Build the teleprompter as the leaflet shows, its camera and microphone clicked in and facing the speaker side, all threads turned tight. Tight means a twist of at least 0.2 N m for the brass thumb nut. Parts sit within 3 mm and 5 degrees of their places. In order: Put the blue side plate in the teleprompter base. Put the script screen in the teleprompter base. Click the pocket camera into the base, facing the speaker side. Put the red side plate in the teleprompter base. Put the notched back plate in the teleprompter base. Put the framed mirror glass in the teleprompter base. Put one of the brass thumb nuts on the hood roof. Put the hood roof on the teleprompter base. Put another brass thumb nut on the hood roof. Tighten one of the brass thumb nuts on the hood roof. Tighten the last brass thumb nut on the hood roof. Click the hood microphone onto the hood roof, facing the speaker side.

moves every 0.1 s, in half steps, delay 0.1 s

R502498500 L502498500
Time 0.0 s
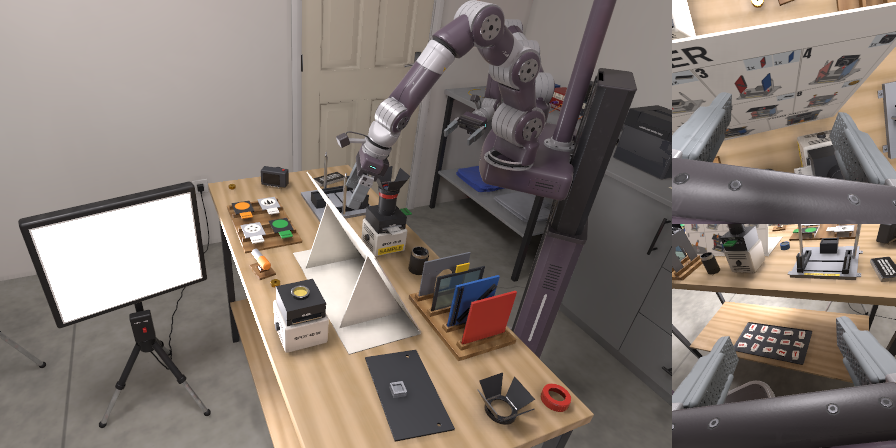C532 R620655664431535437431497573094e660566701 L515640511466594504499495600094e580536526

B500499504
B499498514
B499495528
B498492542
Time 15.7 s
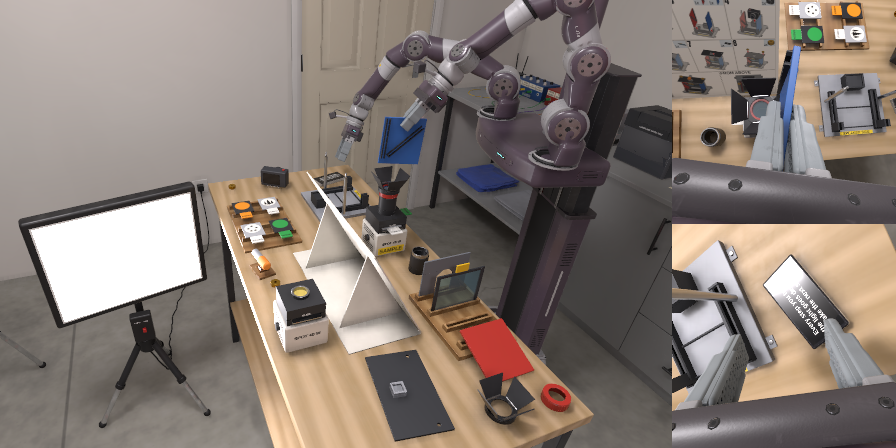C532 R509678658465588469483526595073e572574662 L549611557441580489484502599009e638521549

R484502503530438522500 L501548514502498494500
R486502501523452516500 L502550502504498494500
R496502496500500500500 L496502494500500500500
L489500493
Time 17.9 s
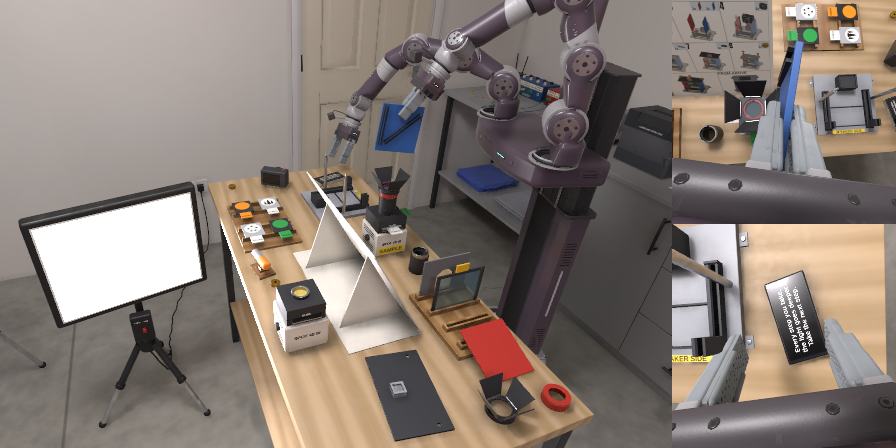C532 R507679659464589471453509588073e571576661 L548603560442580487483503599010e639520550

R500498500508484505500
R500498500511480507500
R500498500511482507500
R500496498506488506500
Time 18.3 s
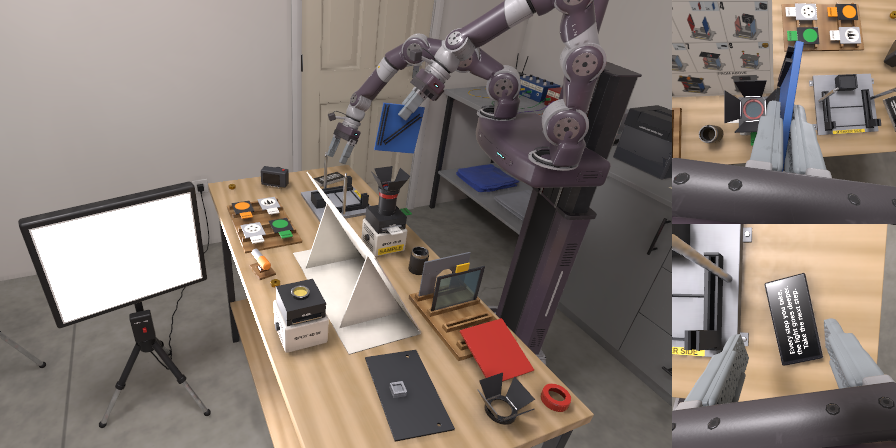C532 R506679659464589473443502582073e571576661 L548603560442580487483503599010e639520550

R502496498
hold
hold
R498508498
R494522498
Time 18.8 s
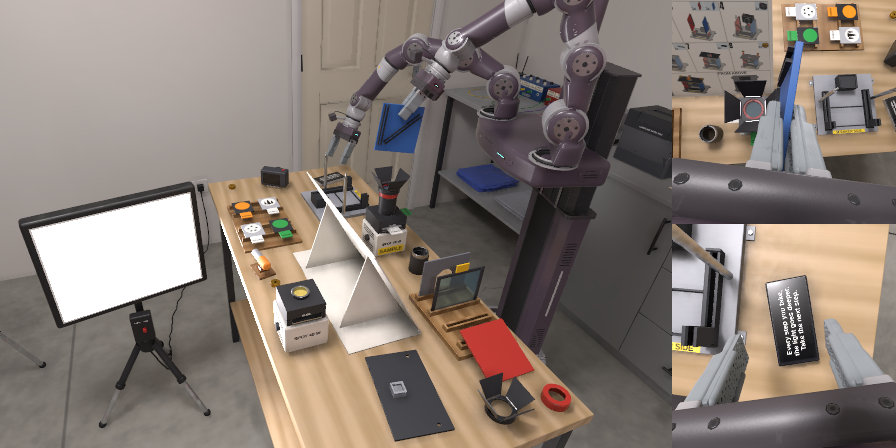C532 R506679659464589473440500580073e571576660 L548603560442580487483503599010e639520550

R488538497
R484550495
R483552493
R485546491
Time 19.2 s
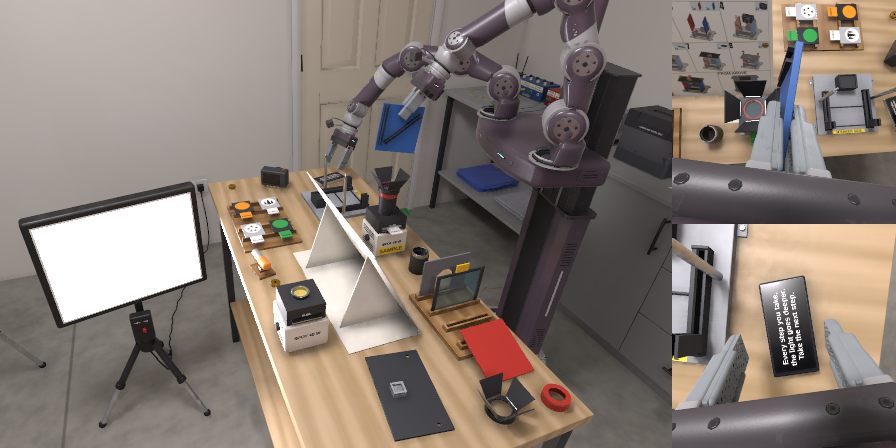C532 R504687659464589473440500580073e569584660 L548603560442580487483503599010e639520550

R485536489
R489530491
R493520492
R496512494
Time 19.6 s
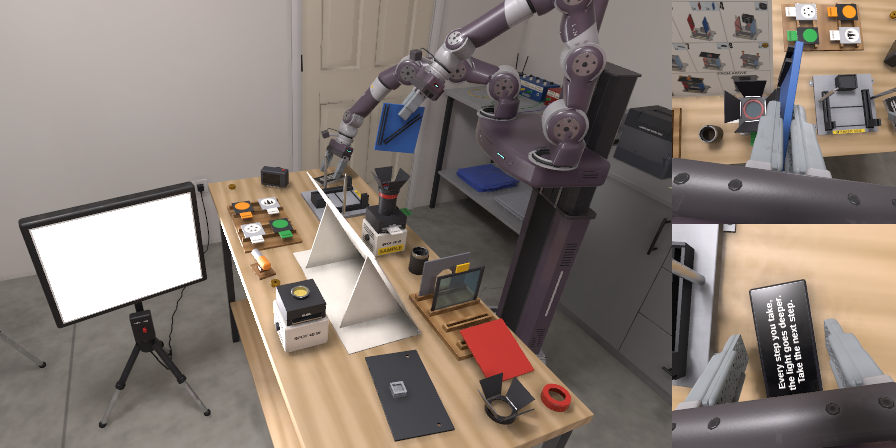C532 R500696657464589473440500580073e567594659 L548603560442580487483503599010e639520550

hold
R502500498
hold
hold
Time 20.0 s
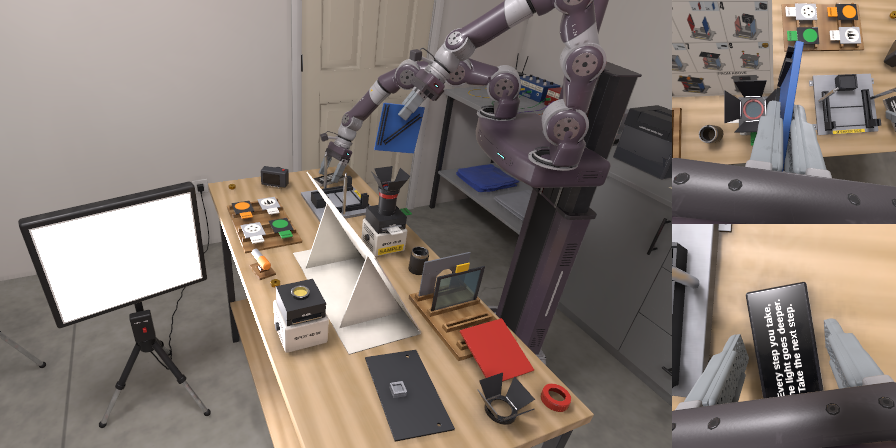C532 R499698657464589473440500580073e567597659 L548603560442580487483503599010e639520550

R502498498500500500460
R502498498500500500460
R502496498500500500460
R502496498500500500490
R502492500500500500490
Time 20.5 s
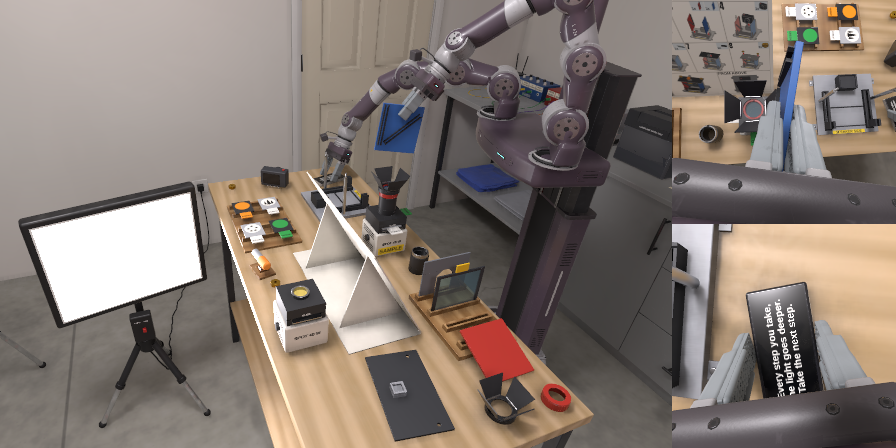C532 R499698657464589473440500580057e567597659 L548603560442580487483503599010e639520550

R504482500500502500490
R510468499498508500500
R520454497498518496500
R534442496495534492500
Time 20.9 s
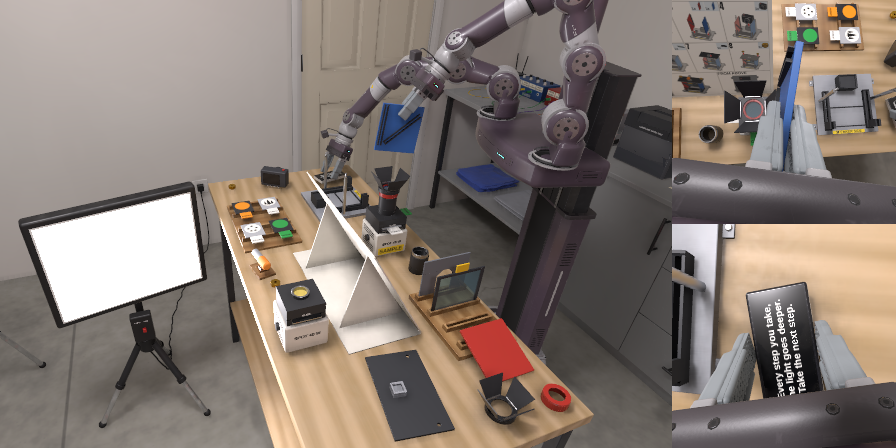C532 R500694657463589473444501583057e567593659 L548603560442580487483503598010e639520550

R552438492495550490500
R563438489497560488500
R569442489499564488500
R571446487503566490500
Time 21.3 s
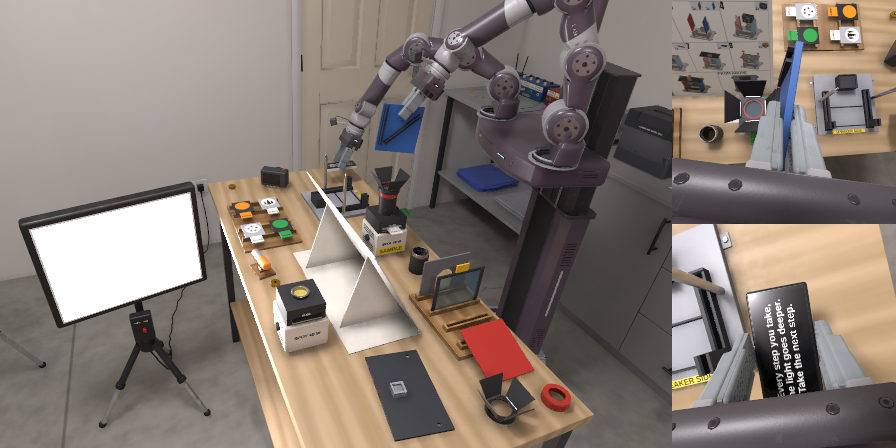C532 R510681655461591486478506597057e571574655 L548603560442580487483503598010e639520550

R571450481507564489500
R566456469509562491500
R561466455514562493500
R550482440516560497500
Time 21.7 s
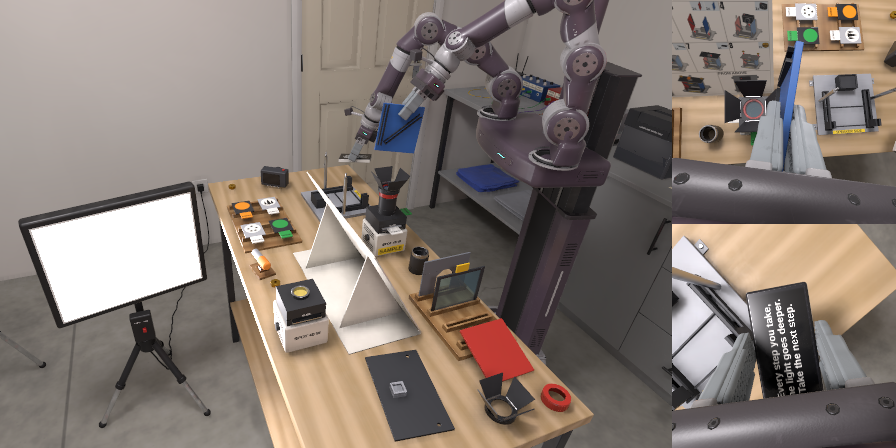C532 R523671650465593508525501597057e576557644 L548603560442580487483503598010e638520550

R533496427516560499500
R510506419514562503500
R488514413511564507500
R472520414507564510500
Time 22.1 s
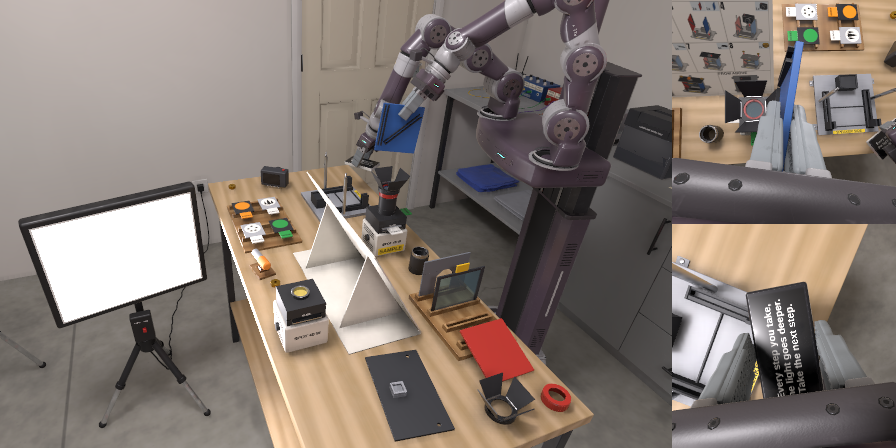C532 R527671635473591532564492576057e576556625 L548603560442580487483503598010e638520550

R462522421499562512500
R465520436495554512500
R475514456495538510500
R488506475496522506500
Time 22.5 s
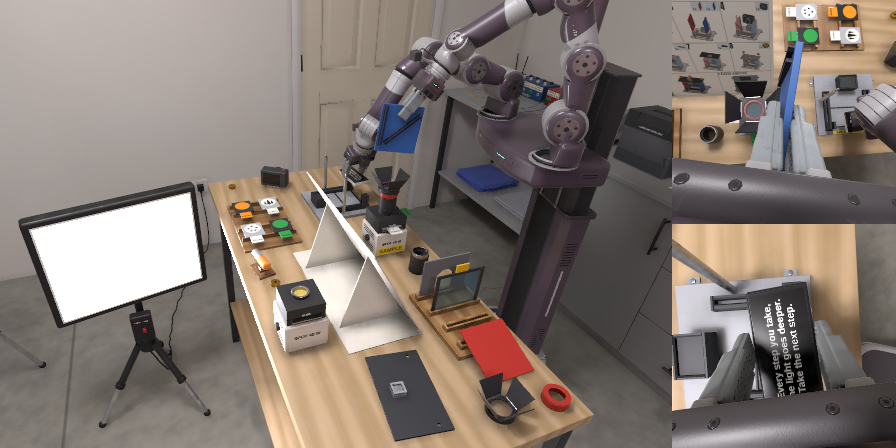C532 R519676619483589542592498540057e572573610 L548603560442580487483503599010e639520550

R495500490
hold
hold
hold
hold
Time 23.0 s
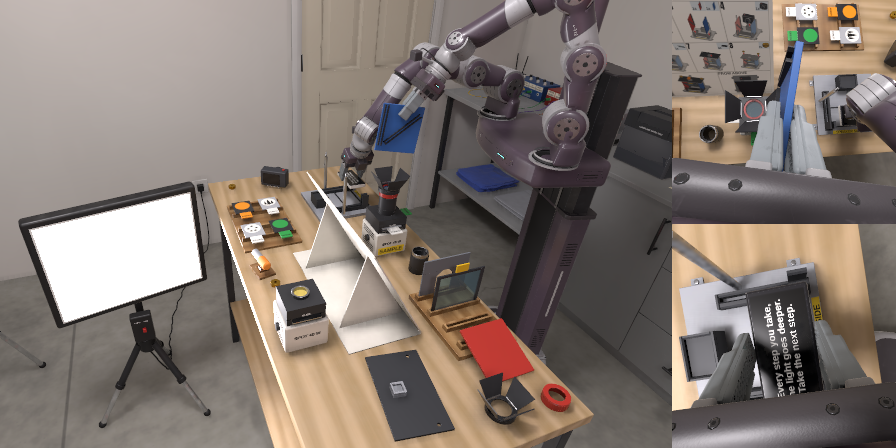C532 R518676618484589542593500537057e572574609 L548603560442580487483503599010e639520550

hold
R502496502
hold
R500498502
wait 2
R502506500
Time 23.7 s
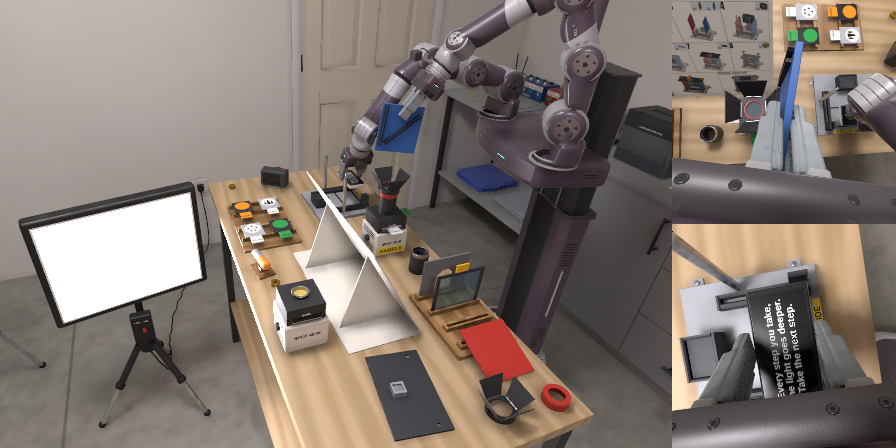C532 R518676618484589542593500537057e572574610 L548603560442580487483503599010e639520550

R502516500
R500532500500500502500
R500546500
R500550500
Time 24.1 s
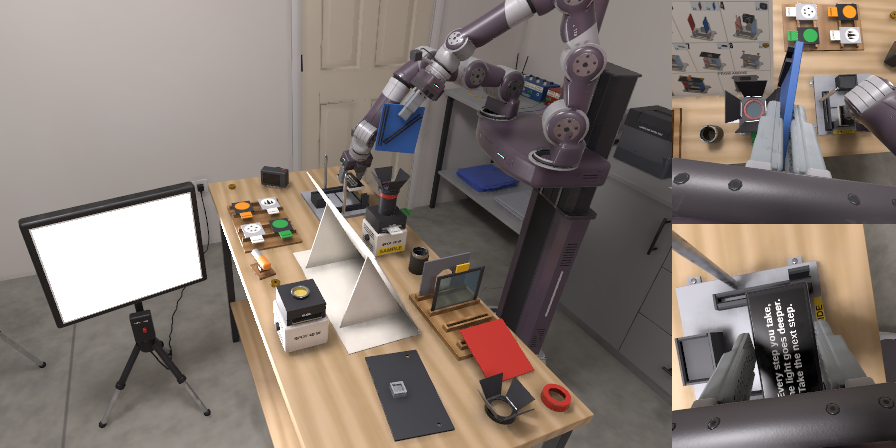C532 R517680618483589542593500537057e571577609 L548603560442580487483503599010e639520550

R500548500500500502500
R502540500
R502532500
R502522500
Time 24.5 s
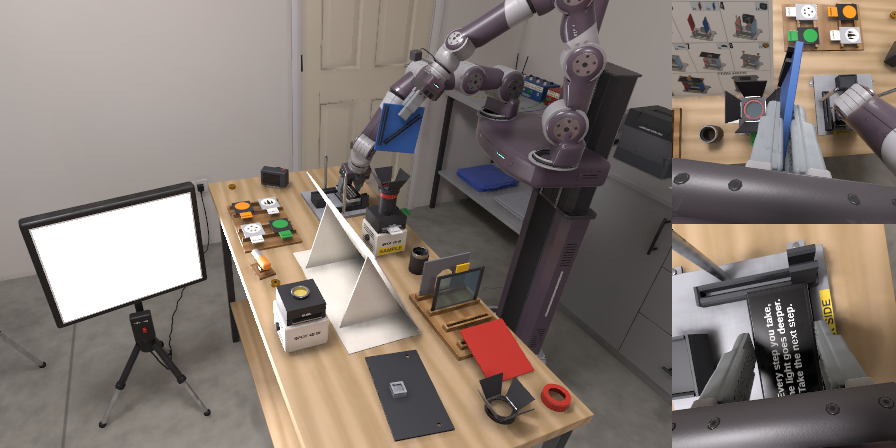C532 R517691618483589542593501537057e569588608 L548603560442580487483503599010e639520550

R502516502
R502508500
R502502500
hold
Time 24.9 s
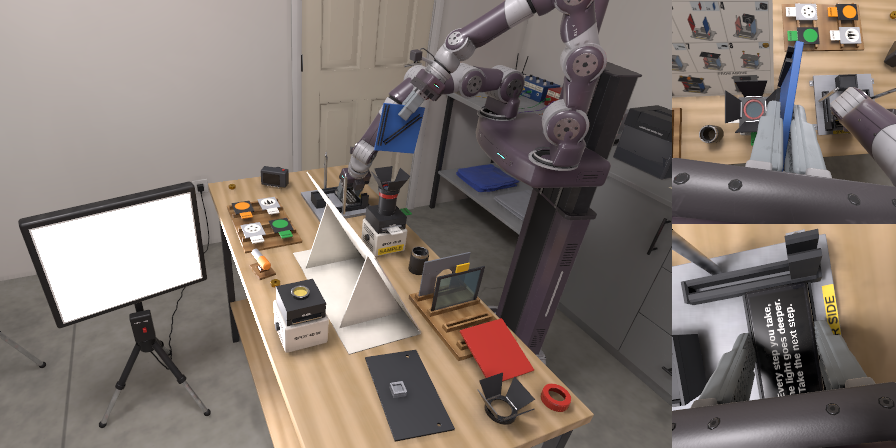C532 R517695618483589542593501537057e569590608 L548603560442580487483503599010e639520550

hold
R502502502500502500513
hold
hold
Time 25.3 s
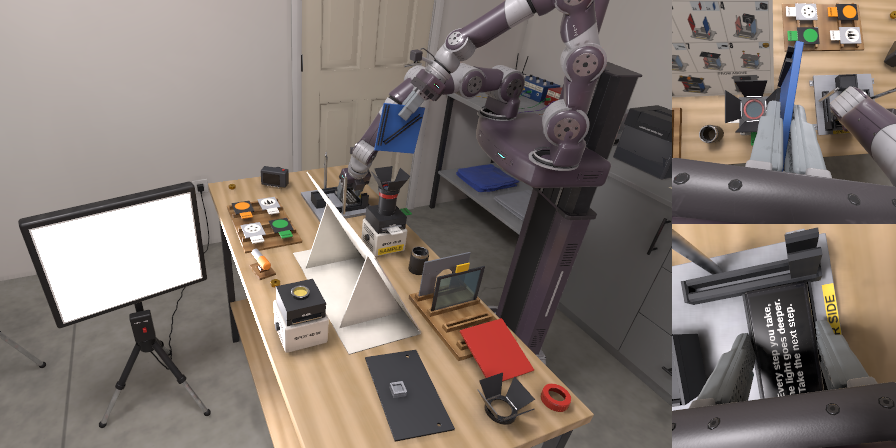C532 R517695618483589542593500536070e569591608 L548603560442580487483503599010e638520550

hold
R504492498
R505482492
R507464487500498500500
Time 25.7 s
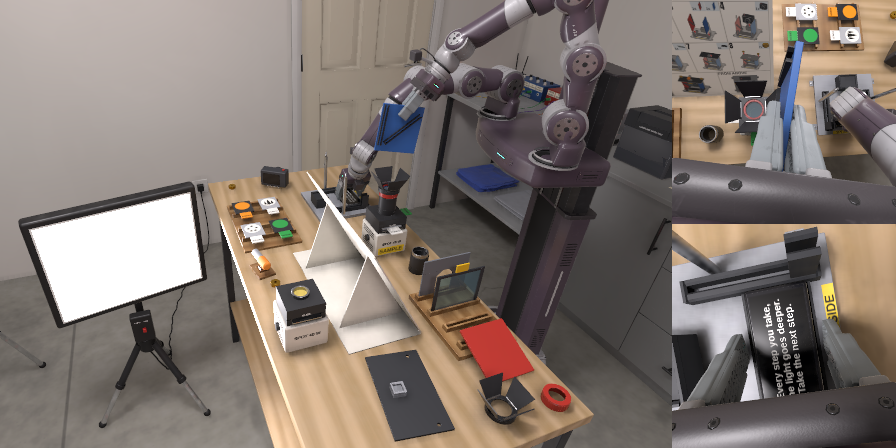C532 R517694618483589542593500536070e569591608 L548603560442580487483503599010e639520550

R507444485
R503424490498494502500
R496410500496488502500
R487398513494484502500
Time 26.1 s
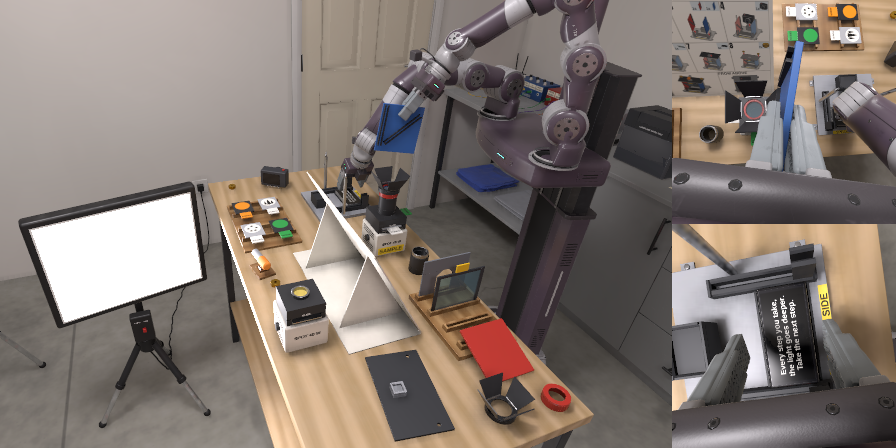C532 R518682615480589541592502540070e571581607 L548603560442580487483503599010e639520550

R482392523492482503500
R476394532492480505500 L501496510
R473398536492478507500 L496496524
R465416547492478507500 L491498547502500498500
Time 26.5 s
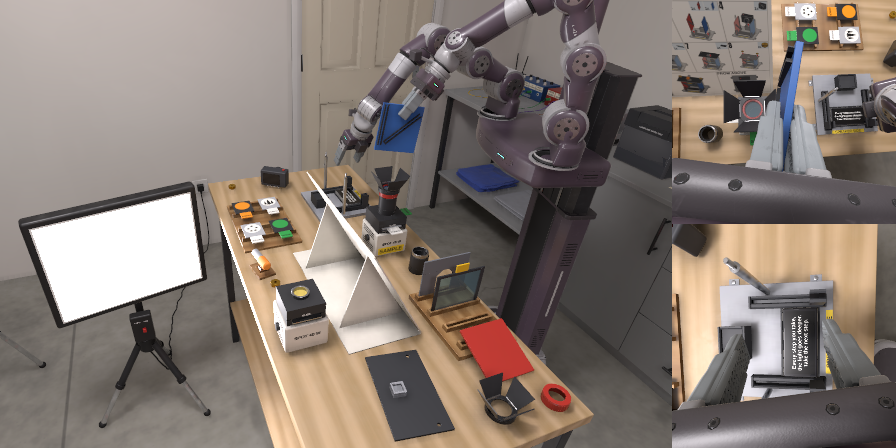C532 R513660620472590533585507552070e576561614 L548603561442580487483503599010e638520550

R456438561494476506500 L485498573502502498500
R449472572495476508492 L481504592502502498500
R447508574495476508500 L479514596504502498500
R451536570495478508500 L480532590504504498500
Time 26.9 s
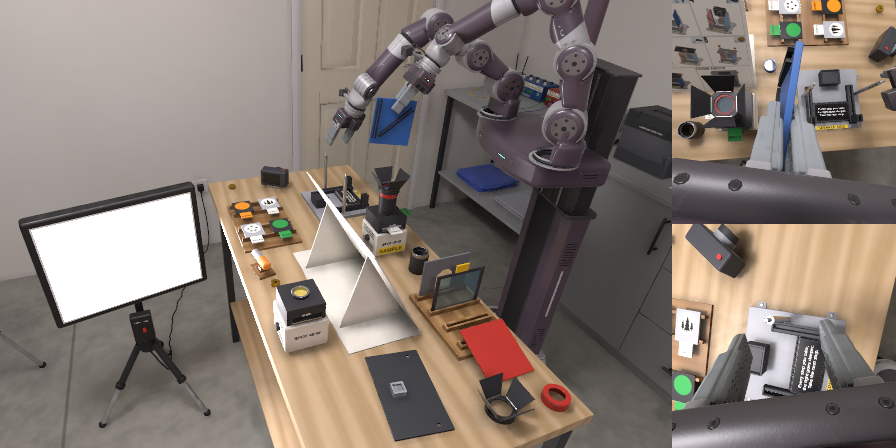C532 R504650633463590523574514566062e578552626 L544603577443582488484503599010e632522555

R458554561497480508500 L484552577
R469552544497484508500 L488568561504502500500
R480542530498488506500 L494578549504502498500
R491522515 L495582540504504498500
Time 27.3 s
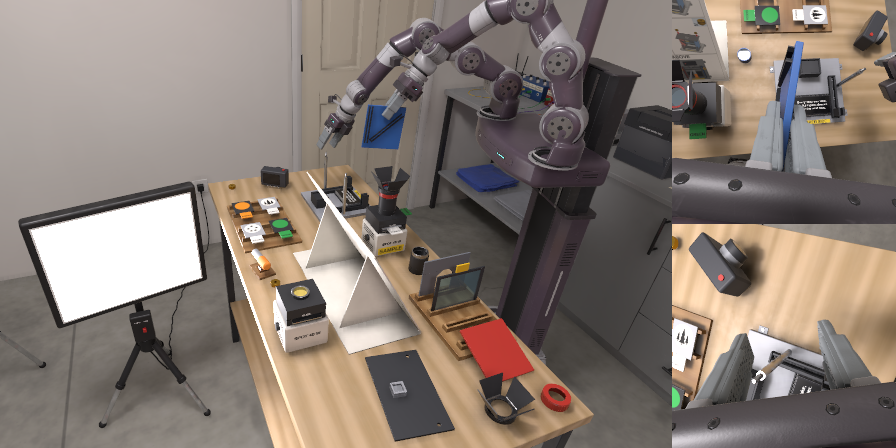C532 R495660645456588514564520575062e572560636 L540616593445583491485501599010e623528565

R498508504500498502500 L494586534
R502500500500500502500 L496586532504502500500
L496586532
L496584532502502498500
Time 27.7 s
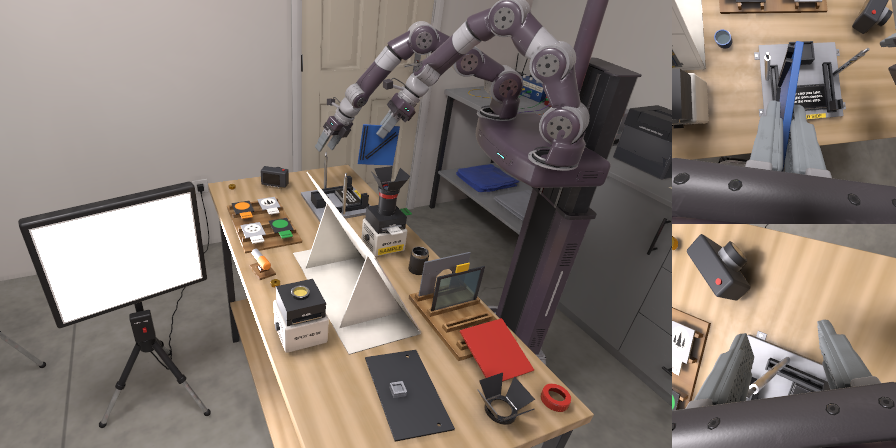C532 R495663647454588514562520576062e570563638 L539634601446584493487500599010e614538574

L496582530502502498500
L496566522
L499548516502502500500
L503528508
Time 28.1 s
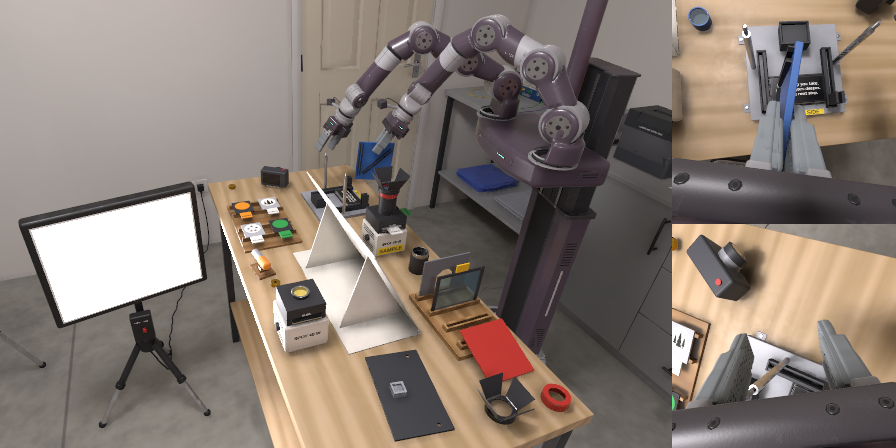C532 R494663647454588514562521576062e571563638 L537650607447584494487499599010e607549581

hold
hold
hold
R502498498 L502498498
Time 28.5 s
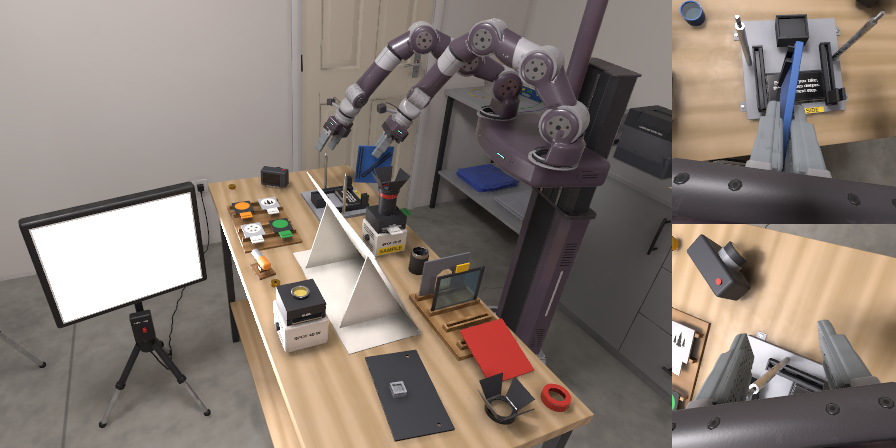C532 R494663647454588514562521576062e571563638 L537653608447584495488499599010e606552582

hold
hold
L502496498
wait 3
L502498498 B501497502
B503488507
B507476515
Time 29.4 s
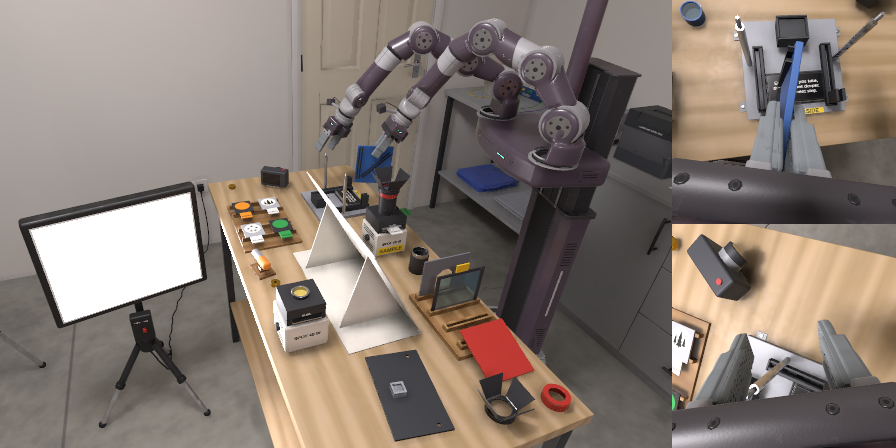C532 R494663647454588514562520576062e570563638 L537653608447584494488499599010e606552583

B511463523
B515453529
B517445534
B519442536
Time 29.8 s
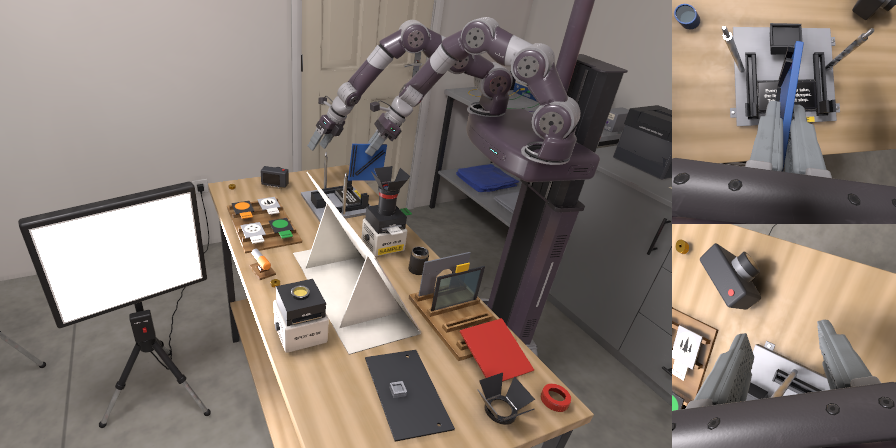C532 R485662649453588511557520579062e561564645 L531652613447584491482498598010e600552593

B519441537
B519442537
B517447533
B514455528
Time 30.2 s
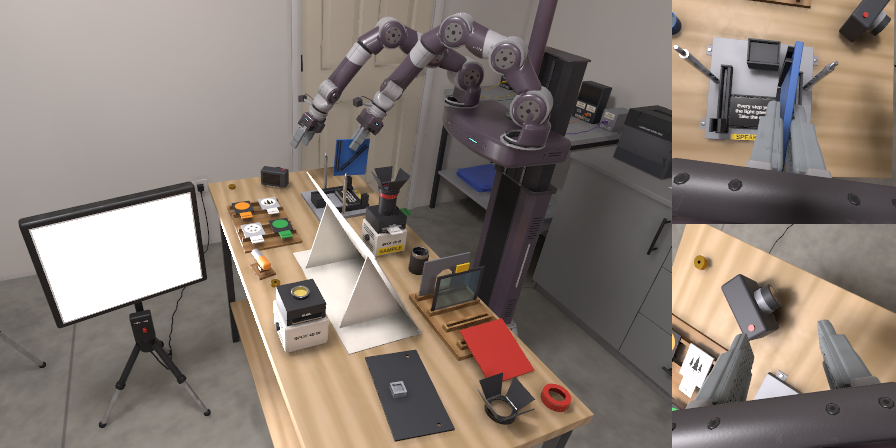C532 R468663654453588506548521585062e545563657 L517653622449584485471499596010e589552609

B511464522
B507476515
B503489508
hold
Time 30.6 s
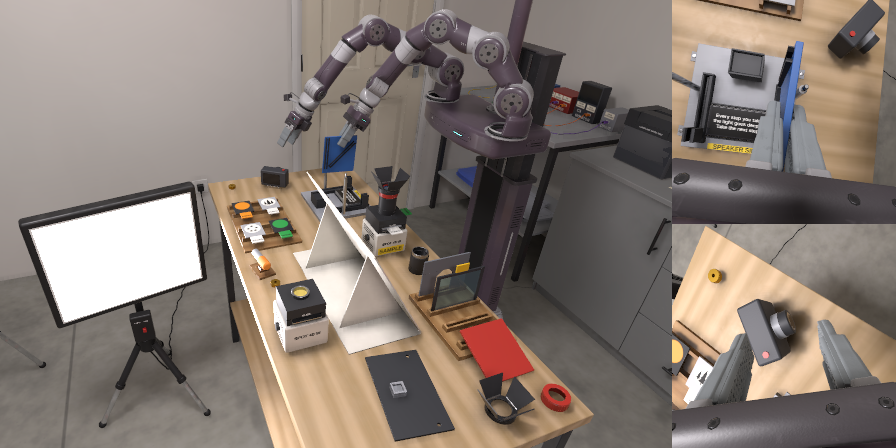C532 R457663656452588502542521588062e534563664 L508653628450584482465499594010e581552619

hold
hold
hold
hold
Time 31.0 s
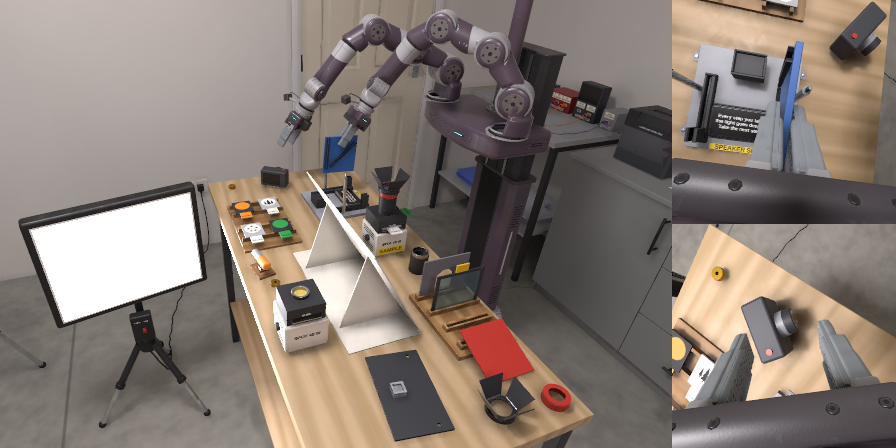C532 R458662654452588502542520589062e534563664 L509652626449584482464499593010e581552619

hold
hold
hold
hold
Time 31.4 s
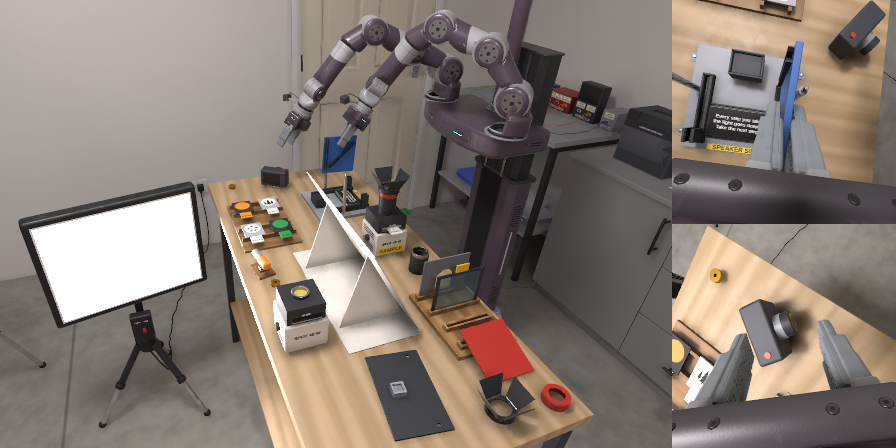C532 R457663655452588502542521588062e533563664 L508653627450584482464499593010e581552619

hold
L498502502500500498500
L494506504500498498500
L492514507500498496500
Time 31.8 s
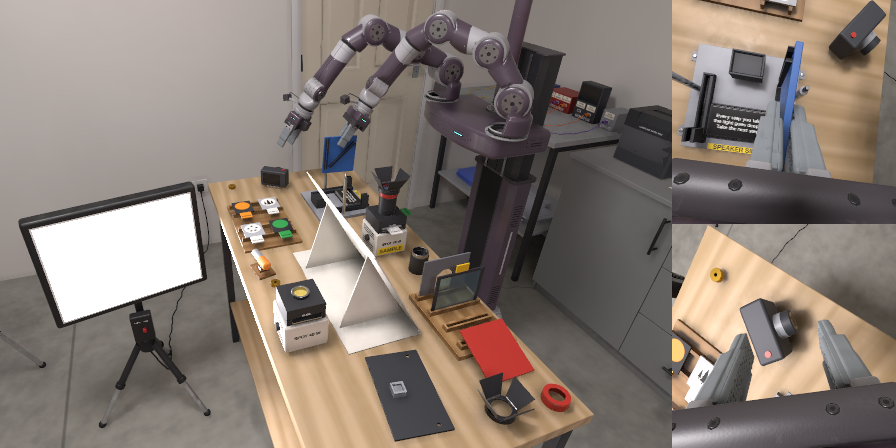C532 R457663655452588502542521588062e533563664 L508653627450585482464499593010e581552620

L492520507502498496500
L496524502
L500524500
L504528500
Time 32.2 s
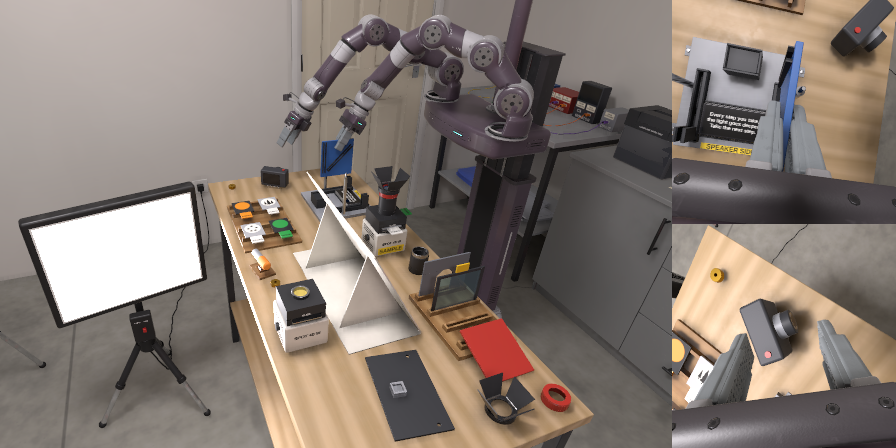C532 R457663655452588502542521588062e534563664 L506657629453586481463500593010e578556621

L504534500
L502538500
L504540498
L504536498
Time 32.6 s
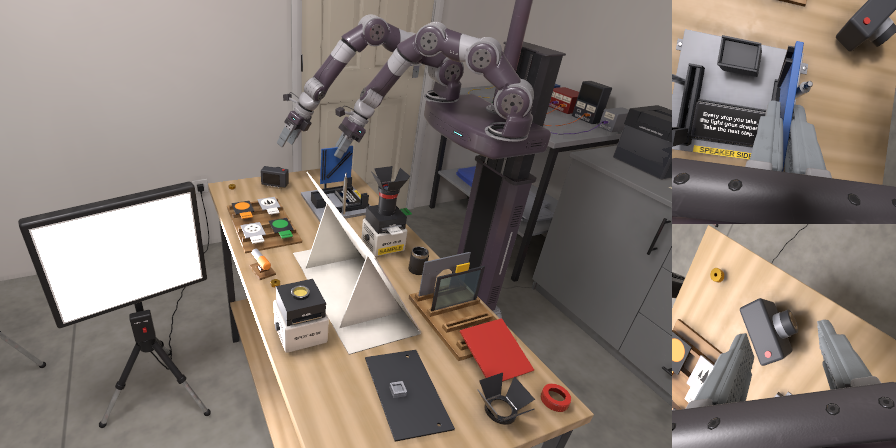C532 R457663655452588502542521588062e534563664 L506666629453586481463500593010e575564622

L504530500
L504522500
L502520498
L500512498
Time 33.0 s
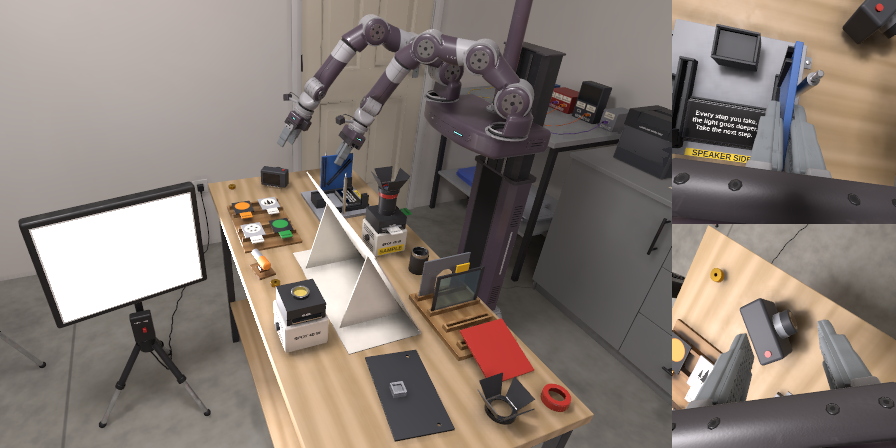C532 R458662655452588502542521588062e533563664 L506672629453586481463500593010e573568623

L502502498
hold
hold
L502500500498500502514
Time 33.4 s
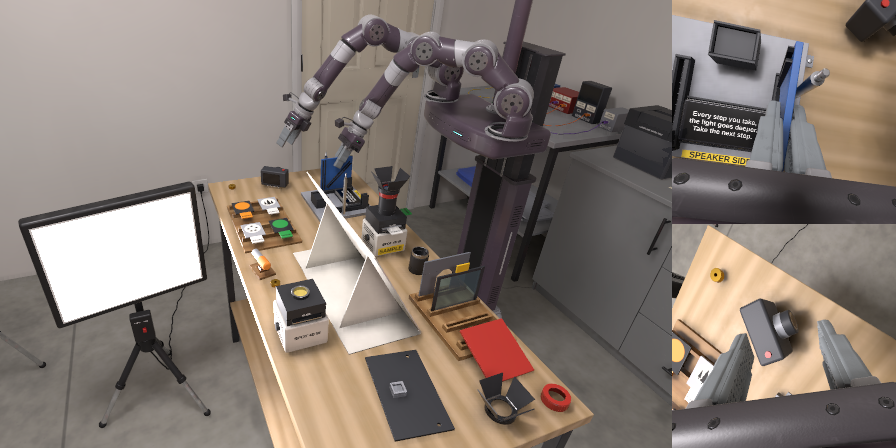C532 R457663655452588502542521588062e533563664 L506673629453586482463499593010e573568623

hold
hold
hold
L506492500
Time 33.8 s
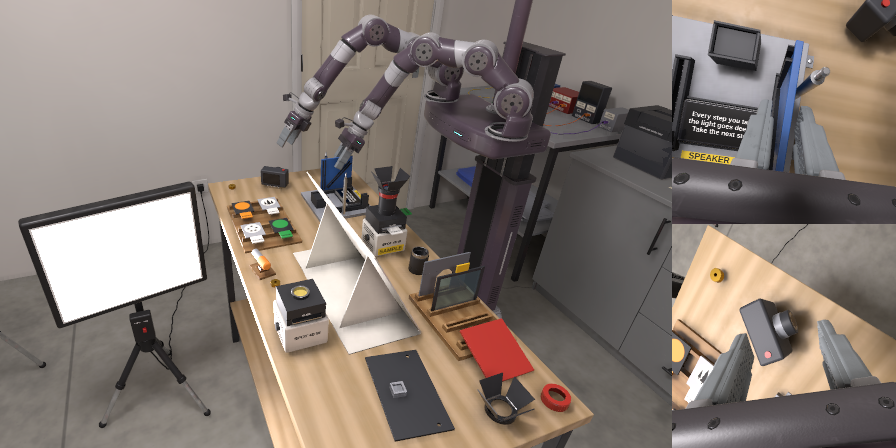C532 R457663655452588502542520588062e533563664 L506674629453586481463500593024e573569623

L510484501
R505498490502498500500 L518470503
R504498474508492497500 L528456504
R507502453514484495500 L534452494496502500500
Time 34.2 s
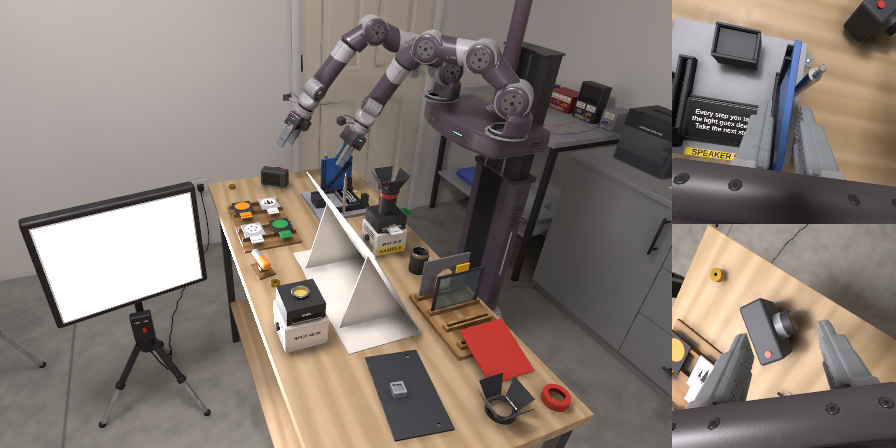C532 R457663654453588503541519589062e534564663 L508669629452586481463500593024e577563623

R507510435521474490500 L536458471490504501500
R507516435523474490500 L536472443484506503495
R505516454518478493500 L538492411478506504500
R506512473510486495500 L533506405478508504500
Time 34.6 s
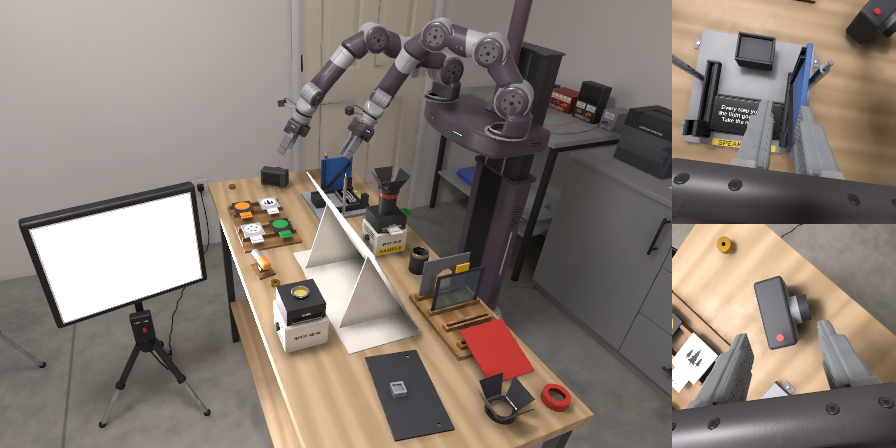C532 R458665643457590508528505596062e534569656 L514662624450584477466505594018e581557621

L531520409476508504500
R502500500 L525522428480506501500
R502498502500500500500 L518518449486504501500
R502498500 L510512471
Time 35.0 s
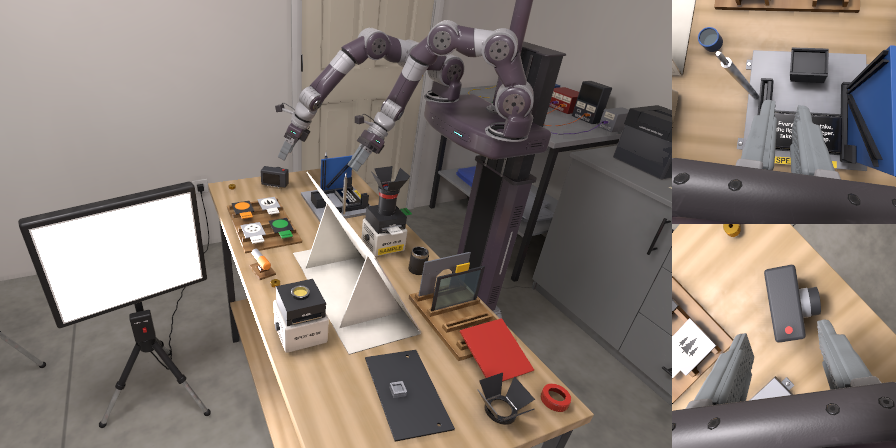C532 R458667640459591509522500598062e533572654 L520666606447578468471519594019e583559614

L507506485496500500500
hold
hold
hold
